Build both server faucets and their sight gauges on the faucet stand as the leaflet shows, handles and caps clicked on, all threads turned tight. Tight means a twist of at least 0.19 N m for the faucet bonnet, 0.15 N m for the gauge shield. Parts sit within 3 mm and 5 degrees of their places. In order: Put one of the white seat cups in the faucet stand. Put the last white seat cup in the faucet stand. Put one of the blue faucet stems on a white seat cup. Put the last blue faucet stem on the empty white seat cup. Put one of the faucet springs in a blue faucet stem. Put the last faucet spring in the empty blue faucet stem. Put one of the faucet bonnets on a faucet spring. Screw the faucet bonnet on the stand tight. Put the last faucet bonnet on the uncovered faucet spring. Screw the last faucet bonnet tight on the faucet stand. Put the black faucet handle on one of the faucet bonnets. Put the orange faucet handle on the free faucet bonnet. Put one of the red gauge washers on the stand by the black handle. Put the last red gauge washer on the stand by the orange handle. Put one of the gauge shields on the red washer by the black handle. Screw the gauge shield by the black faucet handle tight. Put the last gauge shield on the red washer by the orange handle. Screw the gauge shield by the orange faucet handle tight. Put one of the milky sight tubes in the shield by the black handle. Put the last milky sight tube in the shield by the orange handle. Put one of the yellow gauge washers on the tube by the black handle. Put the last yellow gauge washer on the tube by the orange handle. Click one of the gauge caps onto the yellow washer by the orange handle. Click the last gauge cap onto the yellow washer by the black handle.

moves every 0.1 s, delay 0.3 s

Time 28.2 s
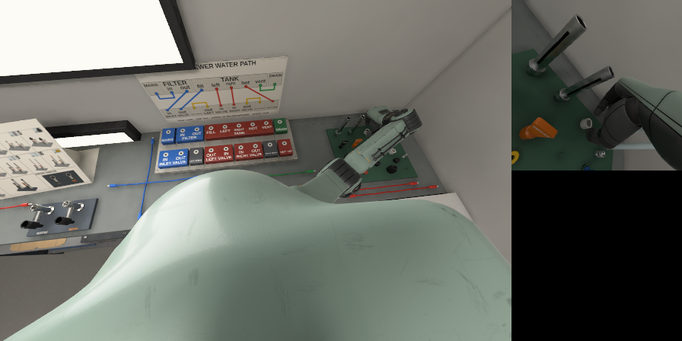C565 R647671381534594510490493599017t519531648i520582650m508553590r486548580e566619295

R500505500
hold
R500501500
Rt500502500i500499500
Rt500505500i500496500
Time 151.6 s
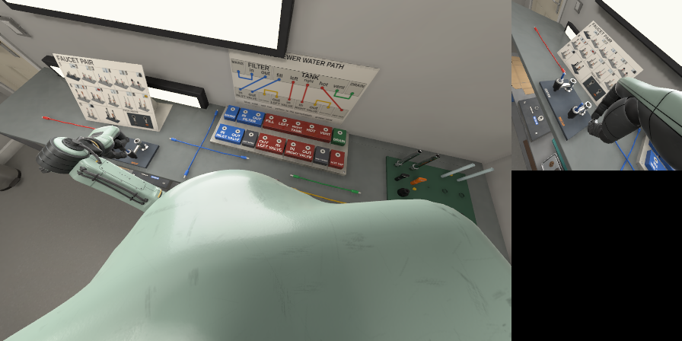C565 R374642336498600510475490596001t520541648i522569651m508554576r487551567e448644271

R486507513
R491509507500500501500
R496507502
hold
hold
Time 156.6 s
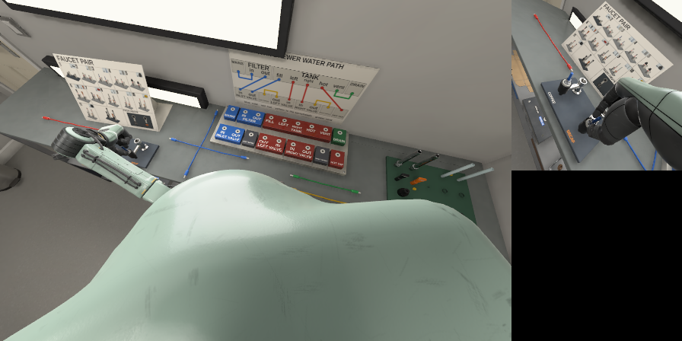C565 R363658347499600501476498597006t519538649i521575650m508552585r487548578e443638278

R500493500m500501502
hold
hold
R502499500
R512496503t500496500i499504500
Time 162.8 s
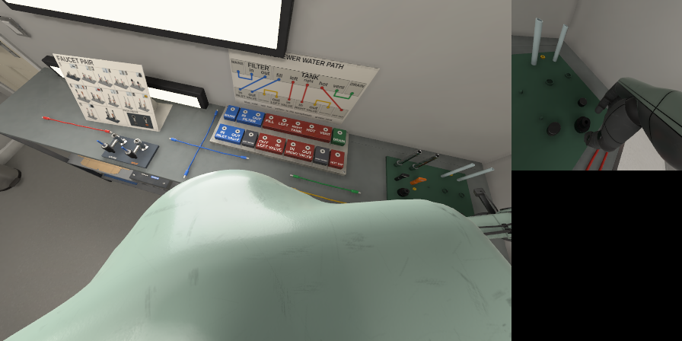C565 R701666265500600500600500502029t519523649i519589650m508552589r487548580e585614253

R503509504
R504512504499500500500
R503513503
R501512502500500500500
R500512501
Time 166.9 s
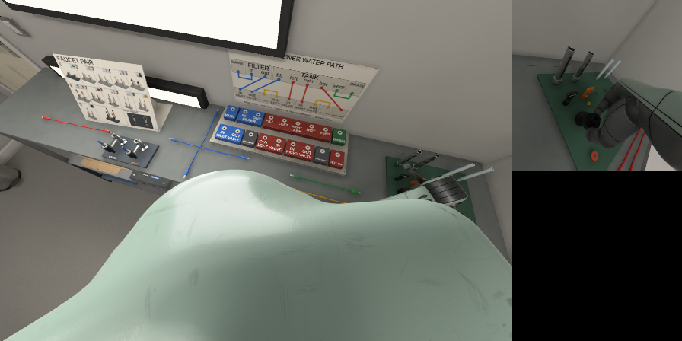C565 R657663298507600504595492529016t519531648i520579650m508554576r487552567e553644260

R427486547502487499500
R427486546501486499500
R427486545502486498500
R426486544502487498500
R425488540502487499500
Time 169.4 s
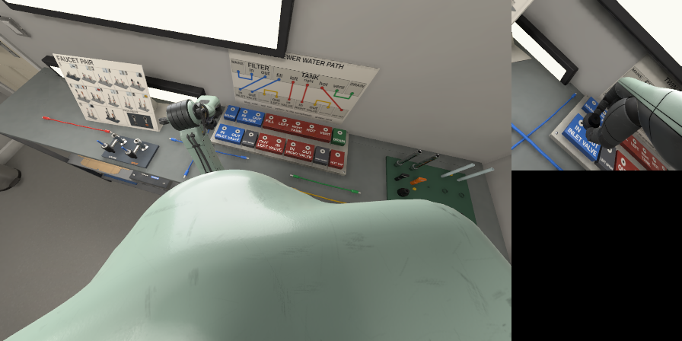C565 R455640368506599514510485598016t519531648i520579650m508554576r487552567e482654280

R413502490496487501500
R413502490497487502500
R413501491497487502500
R413501491497487501500
R415501490498488501500
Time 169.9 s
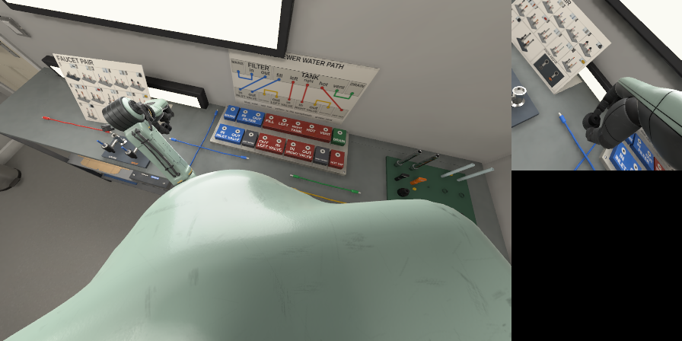C565 R407641363504600509486492599016t519531648i520579650m508554576r487552567e461645284

R421502491498489502500
R428501492498489502500t503516496
R436501493498490502500
R444500493498492502500
R453500494499493502500
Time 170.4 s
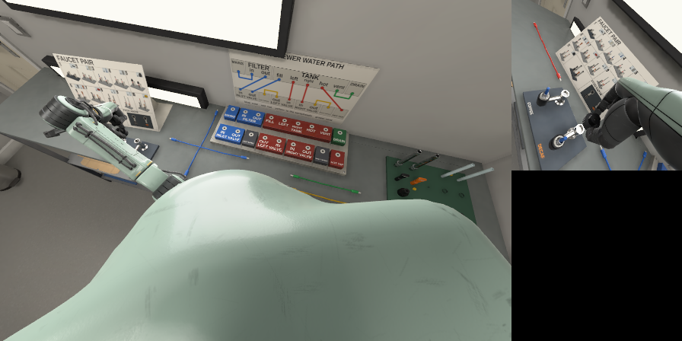C565 R363643359502600503465498594016t519531648i520579650m508554576r487552567e440630287

R460501496499493502500
R473507497
R486511499
R494509500
Rt501514497i502487497
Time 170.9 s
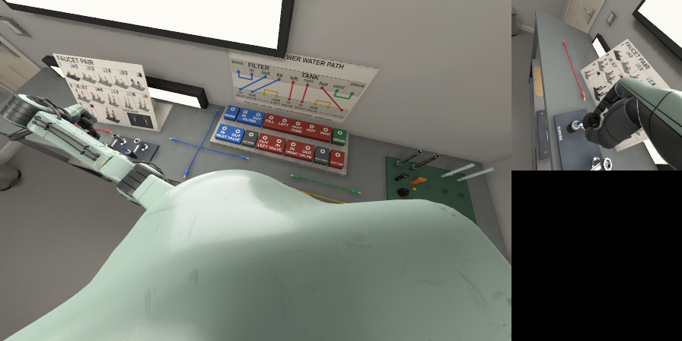C565 R336643355501600500452501588016t521531648i520579650m508554576r487552567e425614289

Rt501509498i501492498m500501499
Rt501507499i501494499
hold
R500502500i501493498
R500505499500499500500t500507498m500499501
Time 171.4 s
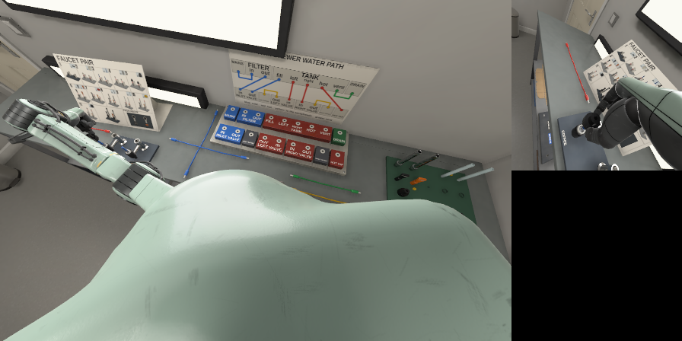C565 R333646355500600500452500588017t520531648i520580650m508554575r487552567e424612289

R500506499
R500505499
R500505500
R501505500
R501505500
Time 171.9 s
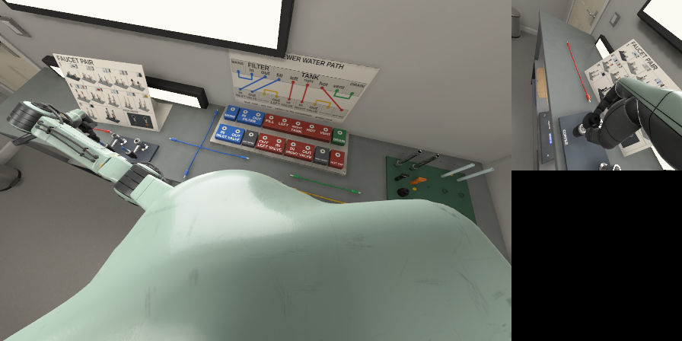C565 R333648355500600500451500587017t520530648i520580650m508554576r487552567e424613289

R500505500
R500506500
R500506500
R500506500
R501506500
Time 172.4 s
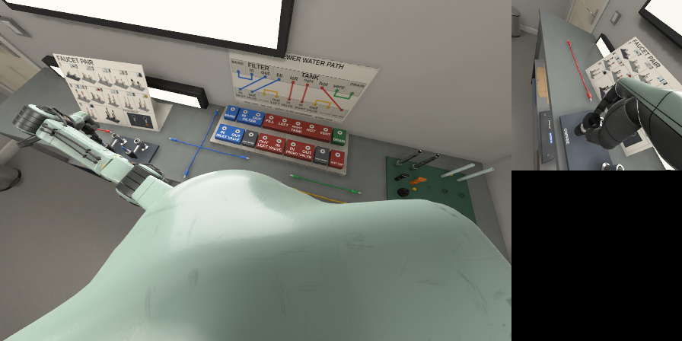C565 R333651355500600500451500587017t520530648i520580650m508554576r487552567e424614289

R501507500t501509499i501492499
R500500500t501511498i501490498
Rt501512498i501489498
R499501500500500500500i502488497
hold
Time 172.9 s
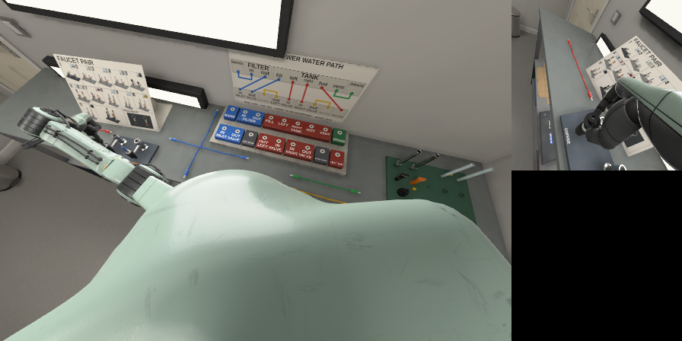C565 R333653355500600501451499587017t520530648i520580650m508554576r487552567e424614289

hold
hold
hold
R501503500t502513497i502488497
R501505500t502515497i502486497
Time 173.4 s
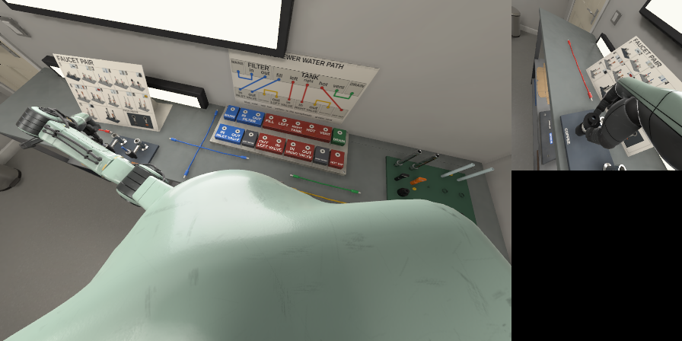C565 R333653355500600501451499587017t520531648i520579650m508554576r487552567e424614289

R500507500t502516496i502484496
R500500500t502517496
hold
Ri503483495
hold
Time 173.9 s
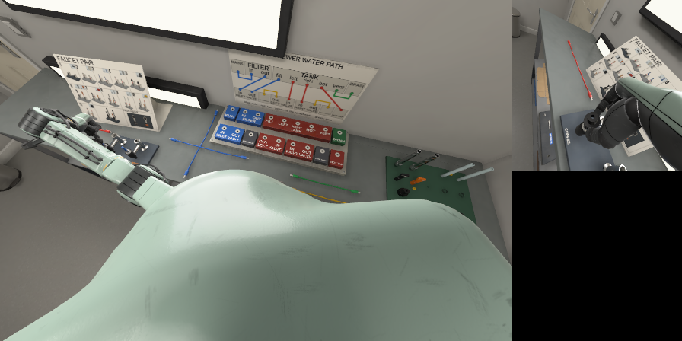C565 R333653355500600501451499587016t520531648i520580650m508554576r487552567e424614289

hold
hold
hold
R500498500
R500496500
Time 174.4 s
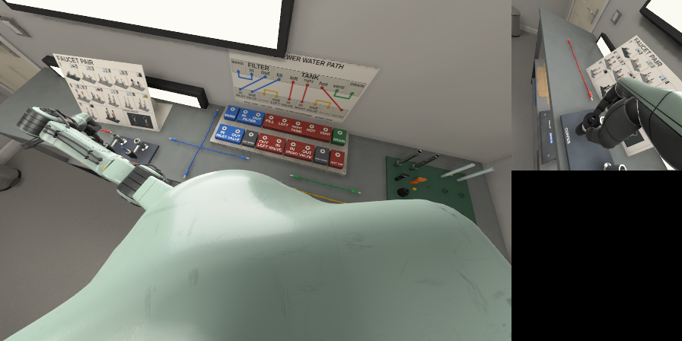C565 R333653355500600500451500587016t520531648i521579650m508554576r487552567e425614288

R500496500
hold
hold
hold
R500502500
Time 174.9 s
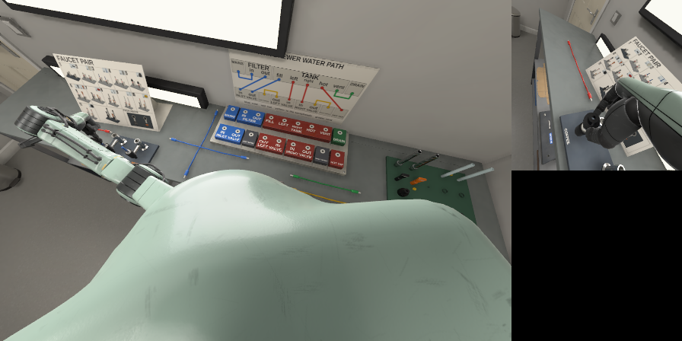C565 R333652355500600501451500587016t520531648i521579650m508554576r487552567e425614289

R501504500
R501505500
R500506500
R500508499
R500500500
hold
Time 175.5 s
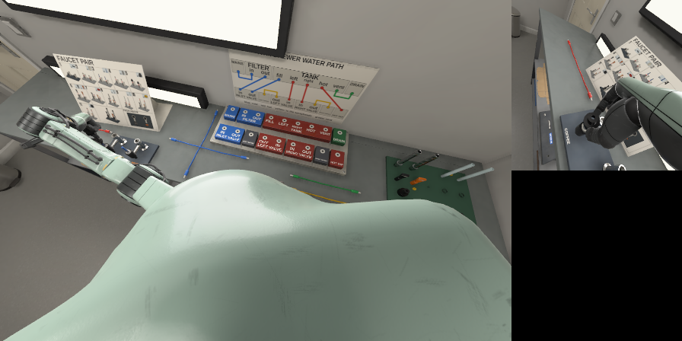C565 R333653355500600501451499587016t520531648i521579650m508554576r487552567e425614289

hold
hold
hold
hold
hold
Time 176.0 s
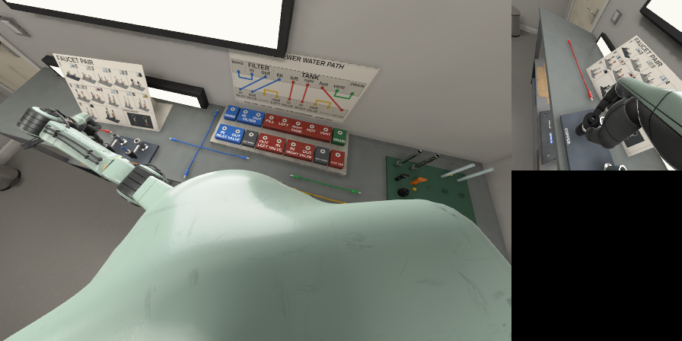C565 R333653355500600500451500587016t520531648i521579650m508554576r487552567e425614288

hold
R500502499
R501504499
R501506500
R500506501
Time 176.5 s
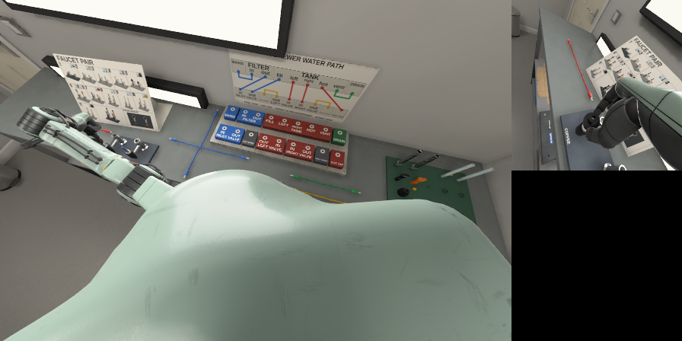C565 R333653355500600500451500587016t520531648i521579650m508554576r487552567e425614288

R500505500
R500505500
R500506500
R500500500
hold
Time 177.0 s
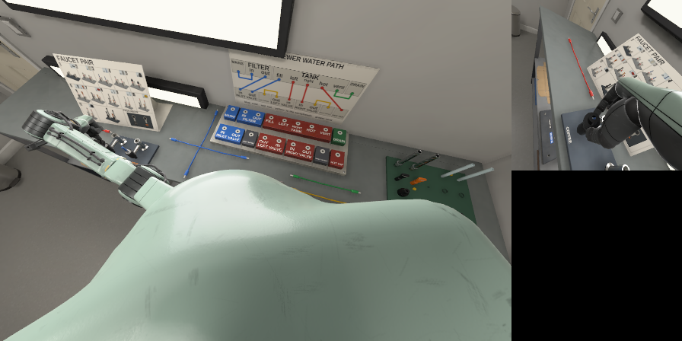C565 R333656355500600501451499587016t520531648i521579650m508554576r487552567e425615288

Rt503517496i502484496
hold
hold
hold
Rt502514496i502486496
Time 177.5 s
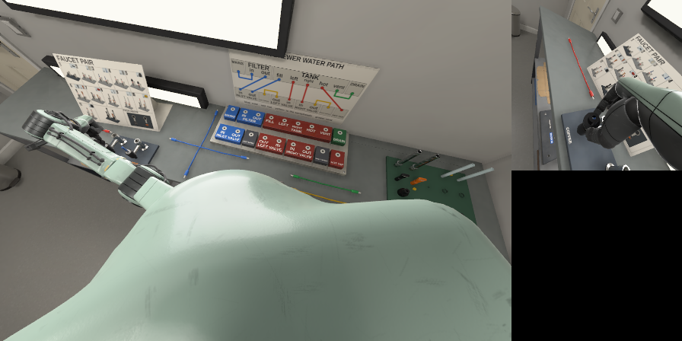C565 R333656355500600501451500587016t520531648i521579650m508554576r487552567e425615288

R500501500
R500503500t502516496i502485496
R500505500i502484496
R500507500t502517496
R500509500
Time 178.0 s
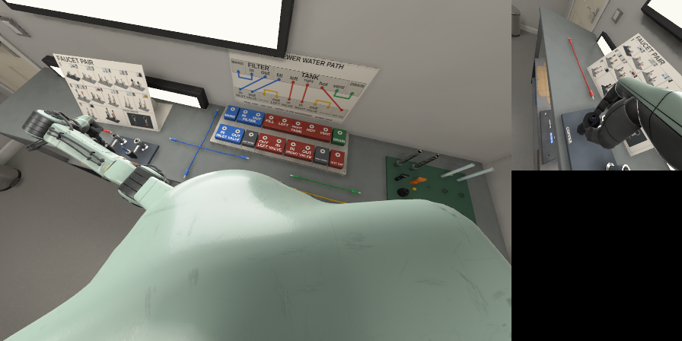C565 R333656355500600501451500587016t521531648i520579650m508554576r487552567e425615288

R500500500
hold
hold
hold
hold
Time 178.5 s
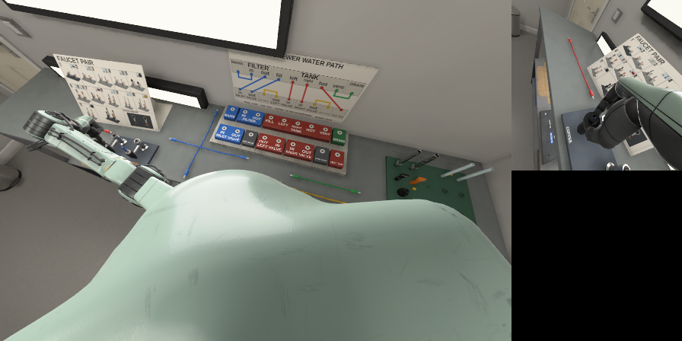C565 R333656355500600501451499587016t521532648i520580650m508554576r487552567e425615288

hold
hold
R500501500
R500499500
R500497500
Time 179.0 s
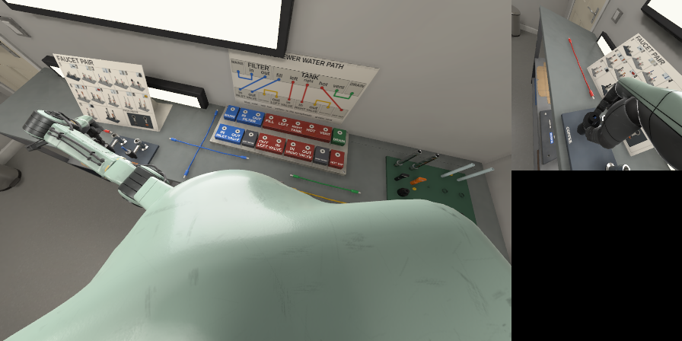C565 R333656355500600501451499587016t521532648i520580650m508554576r487552567e425615288

R500496500t501513497i502485496
Rt500508499i501490498m500501499
Rt500507499i501492498
hold
R500500500
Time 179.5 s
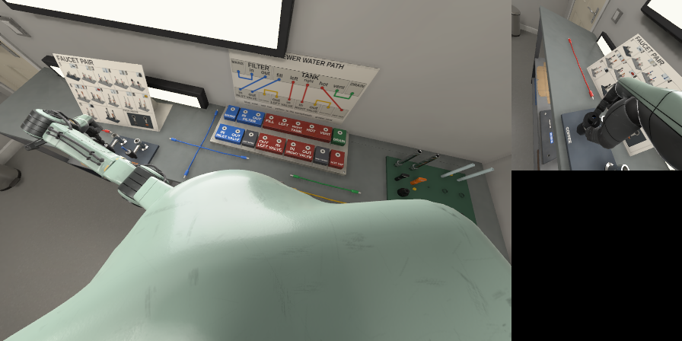C565 R333655355500600500451500587016t521532648i520580650m508554576r487552567e425615288

R500501500m500499501
R500503500
R500505500
R500506500
R501507500t501509498
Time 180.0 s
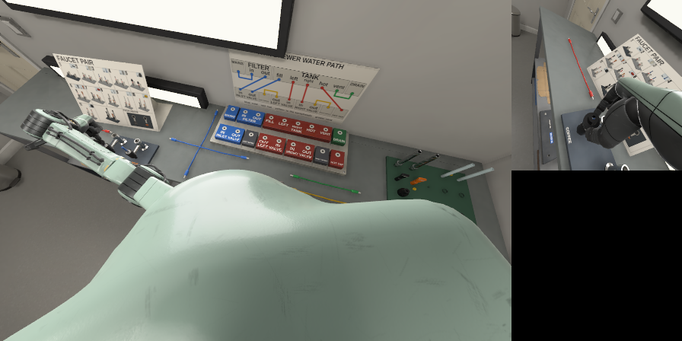C565 R333655355500600500451500587017t520530649i520580650m508554576r487552567e425615288

R500500500t501511498i502489498
hold
R499500500
Ri501489497
hold
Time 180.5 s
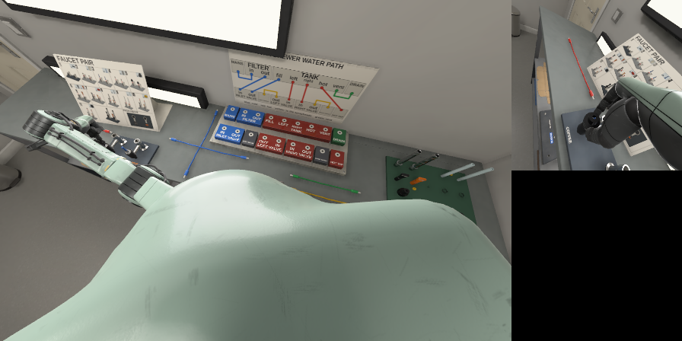C565 R333656355500600501451499587016t520531649i520580650m508554576r487552567e425615288

hold
Rt501508498i501493498
R501501500
R501503500
R500505500
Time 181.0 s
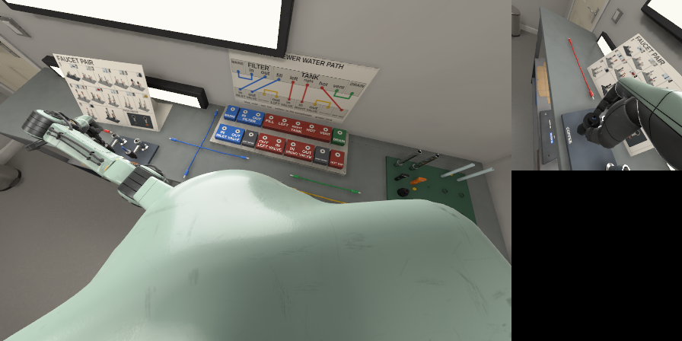C565 R333656355500600501451500587017t520531649i520579650m508554576r487552567e425615288

R500507500t501509498i501490498
R500509500t501511498i502489498
R499500500t501513497i502486497
Rt502514497
R499501500
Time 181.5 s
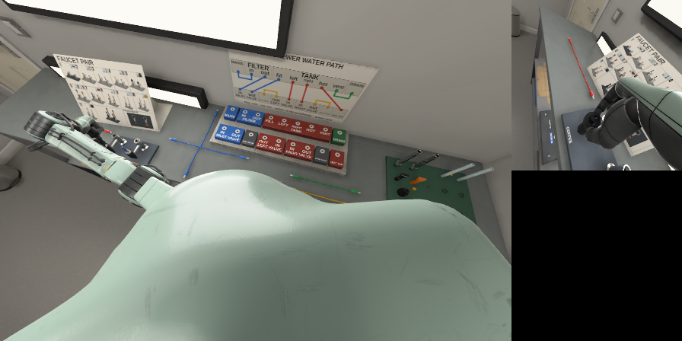C565 R333657355500600501451499587016t520531648i520580650m508554576r487552567e425615288

hold
hold
hold
Rt502512497i502488497
R500500500t502511498i502489498m500501499
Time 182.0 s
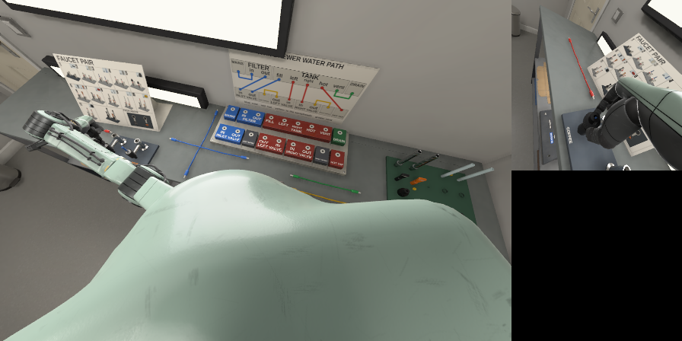C565 R333656355500600501451500587016t519531648i520579650m508554576r487552567e425615288

R501497500t502512497i502487497
R501497500t501511498i501489497
R500497500t501507499i501492498
hold
Rm500500501
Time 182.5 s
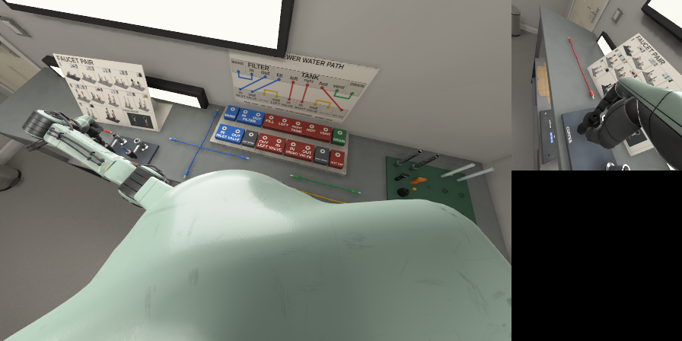C565 R333656355500600500451500587016t520531648i520580650m508554575r487552567e425615288

R500500500
R500501500
R500503500
R500505500
R500506500
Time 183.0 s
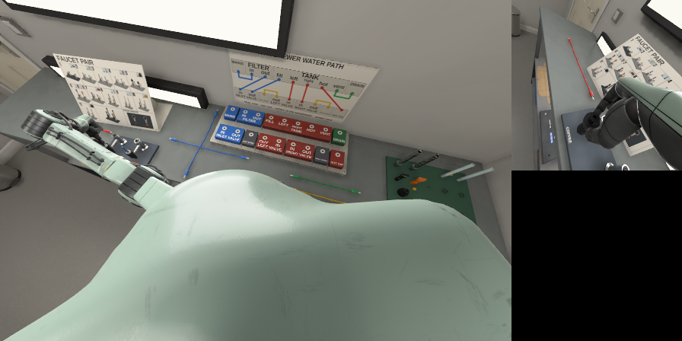C565 R333655355500600501451500587017t520530649i520579650m508555576r487552567e425615288

R500500500t501510498i501491498
Rt501512497i501490497
hold
hold
hold
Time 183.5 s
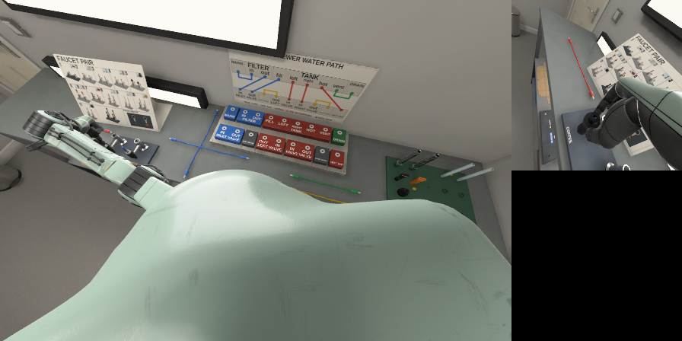C565 R333656355500600501451499587017t520531649i520579650m508555576r487552567e425615288

hold
Rt501509498i501490498m500500499
R500502500t501507499i501492499
R501504500
R501506500m500499500
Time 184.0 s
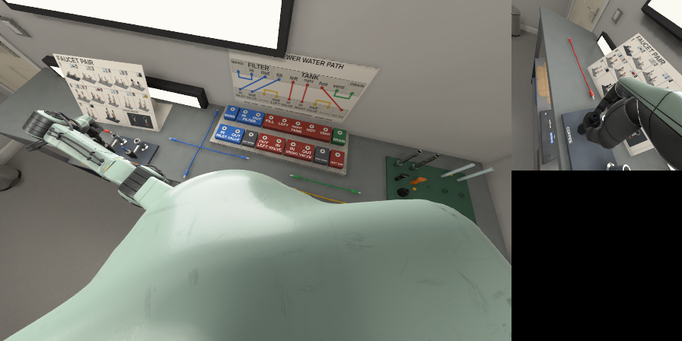C565 R333656355500600501451500587016t520532648i520580650m508555576r487552567e425615288

R500508500t501509498i502490498
R500500500t501512497i502488497
hold
hold
R500500500t501511498
